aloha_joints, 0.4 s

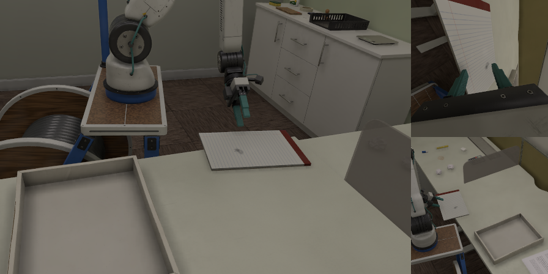R joints -4 30 144 -88 55 83, 592 -189 61, 9 -82 -57, 6 -57 82, 54. Camera 278 -1155 574, 17 84 -51, 99 -15 8
[-0.066, 0.524, 2.511, -1.540, 0.961, 1.443, 0.49]

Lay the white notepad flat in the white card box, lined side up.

[-0.185, 0.708, 2.466, -1.501, 1.111, 1.601, 0.49]
